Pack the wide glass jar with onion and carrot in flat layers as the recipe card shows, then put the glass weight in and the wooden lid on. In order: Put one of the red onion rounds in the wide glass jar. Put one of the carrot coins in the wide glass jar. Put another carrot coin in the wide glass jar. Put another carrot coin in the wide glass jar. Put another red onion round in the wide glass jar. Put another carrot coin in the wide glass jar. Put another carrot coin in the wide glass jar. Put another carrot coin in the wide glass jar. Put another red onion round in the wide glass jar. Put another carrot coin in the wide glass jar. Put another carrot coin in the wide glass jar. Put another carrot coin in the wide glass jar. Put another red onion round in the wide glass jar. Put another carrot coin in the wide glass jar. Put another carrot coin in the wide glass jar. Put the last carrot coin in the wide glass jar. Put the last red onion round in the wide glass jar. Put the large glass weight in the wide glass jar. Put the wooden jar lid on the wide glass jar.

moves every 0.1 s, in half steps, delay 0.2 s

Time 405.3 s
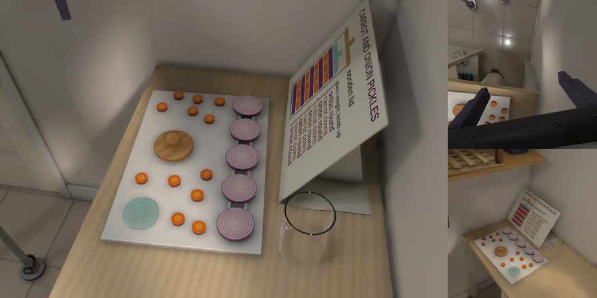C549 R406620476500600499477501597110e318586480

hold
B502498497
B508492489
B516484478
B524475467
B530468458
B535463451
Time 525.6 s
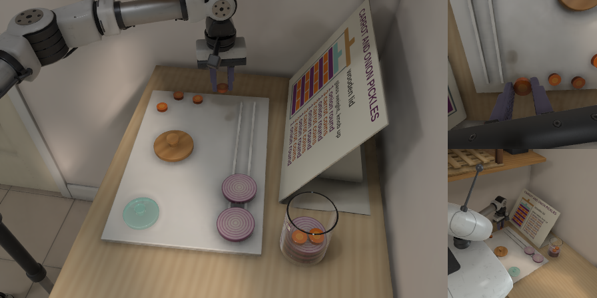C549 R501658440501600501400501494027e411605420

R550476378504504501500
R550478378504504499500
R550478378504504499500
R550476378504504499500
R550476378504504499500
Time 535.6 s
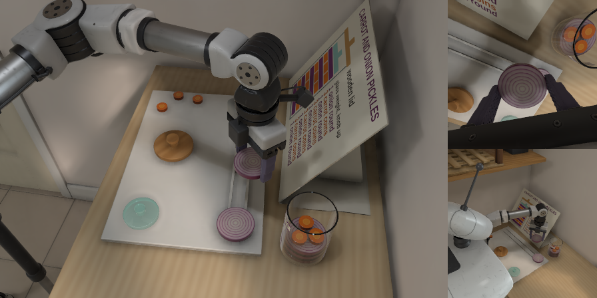C549 R516643368501600500562500421070e433593407

R545494450500452500500
R557500436501472498500
R558504434
R550504444
R532502465498500499500
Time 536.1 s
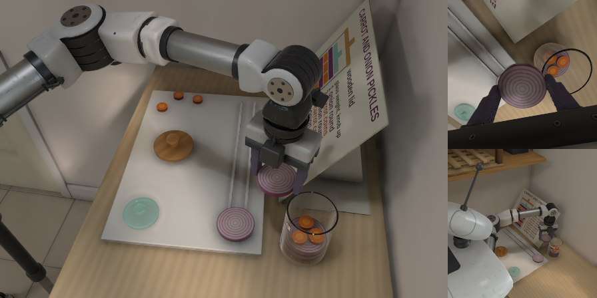C549 R526642356500600500585500447070e443592398

R514502484
hold
hold
hold
hold
R501518503
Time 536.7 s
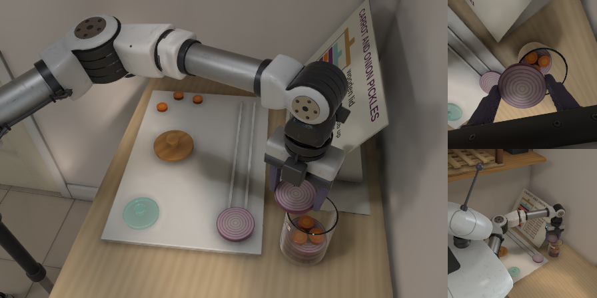C549 R532643350500600500585500448070e450593390

R501536503
R501534503500498500500
R502518501
hold
hold
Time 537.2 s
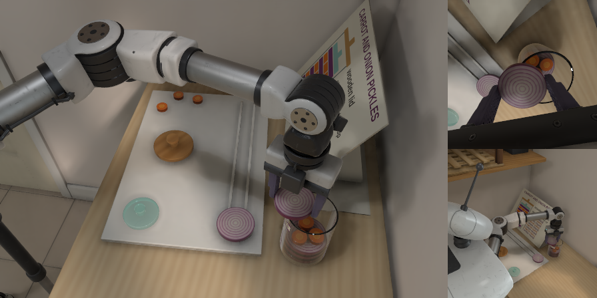C549 R532649350500600500585500448070e450596391

hold
hold
hold
R500502500
hold
hold
R500502500500500500516
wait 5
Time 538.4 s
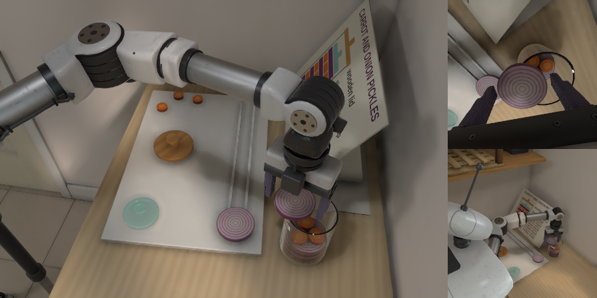C549 R532649350500600500586500448086e450596391

R499500502493500489500
R497498503481500470500
R492496504472500454500
R490494503466502445500
R493496502465502443500e400578583
R493494502463500442500
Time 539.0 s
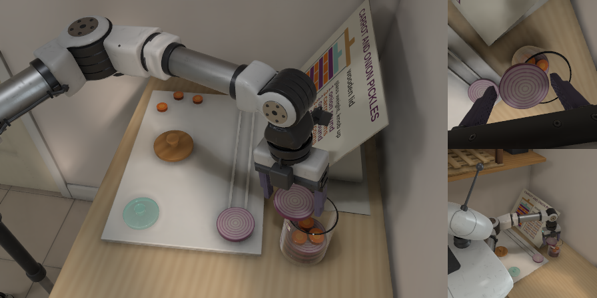C549 R531649351524596486582473450086e436602406

R493494502463500444500
R492492504463502444500
R494494504463502442500
R494494504463500442500
R494494504466500445500
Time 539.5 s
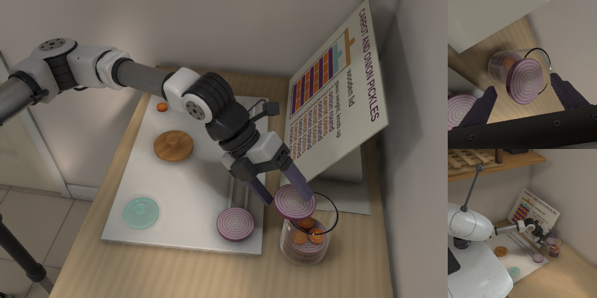C549 R530647351563568462558426465086e415623418

R495496502472500454500
R497496503480500467500
hold
R499500502497500497500
hold
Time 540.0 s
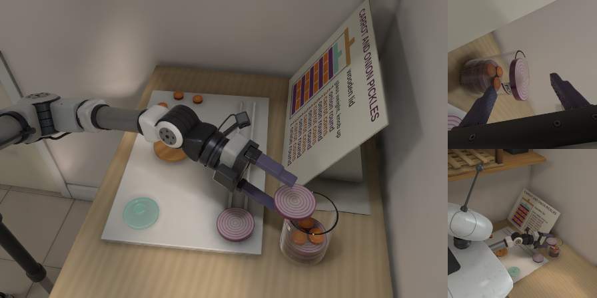C549 R529646352583523450520403488086e397653414

hold
hold
R500502500500500500460
R500502500500500500460
R500500500500500500460
hold
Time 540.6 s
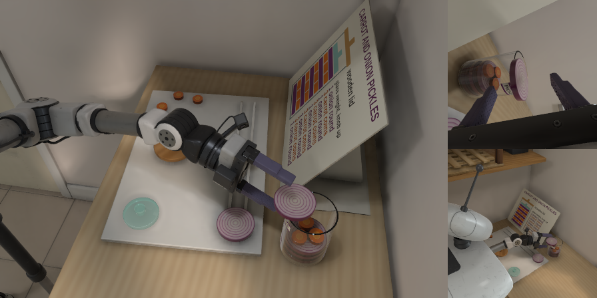C549 R528646352584521449518402489086e396655413

R500500500500500500460
R500500500500500500460
R500500500500500500460
R500500500500500500460
R500500500500500500460
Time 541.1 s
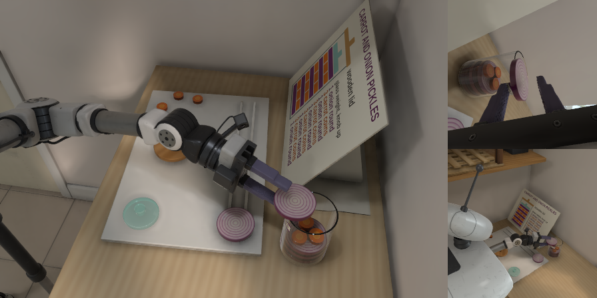C549 R528646352584521449518402489046e396655413

R500500500500500500469
hold
hold
R500498500501500503500
R500480500509500516500
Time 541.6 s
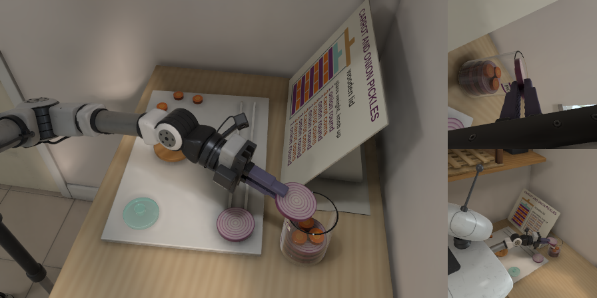C549 R528646352584521449518402489008e396655413

R500464500521502531500
R508458494530502547500e570350536
R517462489535500555500e596330515
R525468483538498560500e610330491
R528476482537498558500
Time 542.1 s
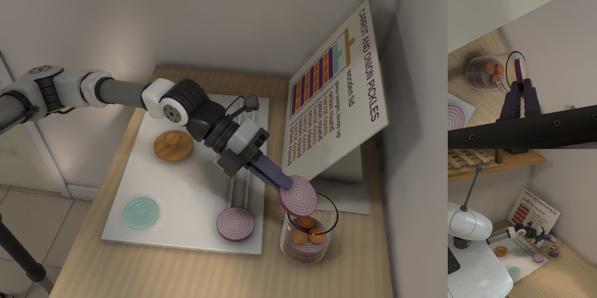C549 R530639352574549454542413475008e404637418

R526478482532500552500
R522480487528500542500
R513490494517500525500
R505498498
hold
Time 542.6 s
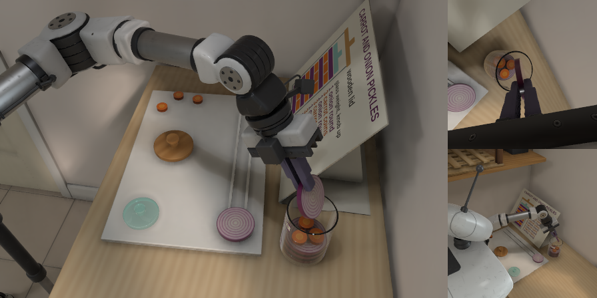C549 R536633348542587474574450455008e432602409

hold
R503524499499498497500
R507548498498498495500
R510562497498500495500
R510560497496500494500
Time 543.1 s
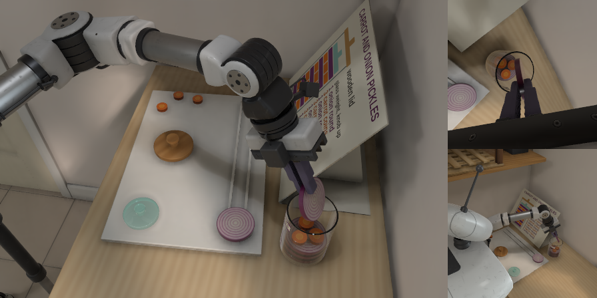C549 R536636348542587475575451455008e434600407

R508556494496500494500
R508546494498500495500
R506528496
hold
hold
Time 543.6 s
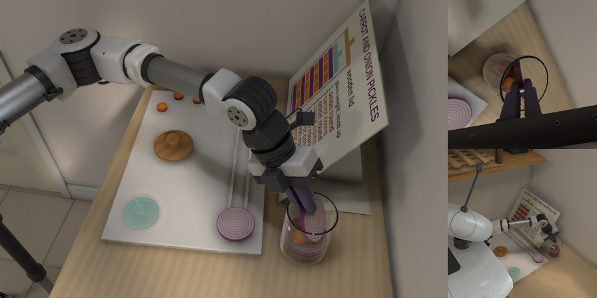C549 R539651346546584472572447456008e433610409

R500498500498500499500
hold
R500500500500500500510
R500500500500500500508
hold
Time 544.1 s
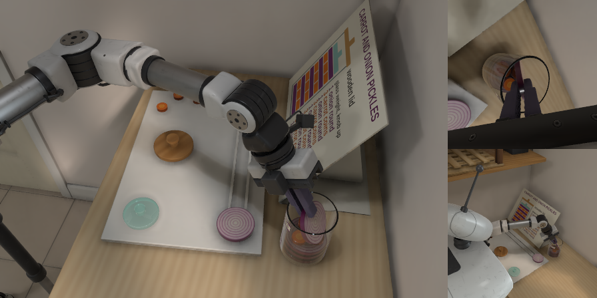C549 R539651346546584472572446456008e433611409

hold
hold
hold
R499496502
R492480506503500503500
R488462509506500508500
